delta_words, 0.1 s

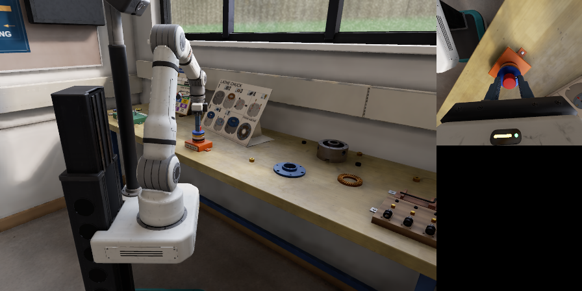R -92 396 1254, 0 100 0, 0 0 100, 37. Base. Camera 1357, 0 36 93, 100 -1 0

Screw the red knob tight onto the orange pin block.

R near 1 ccw 30 B500500500
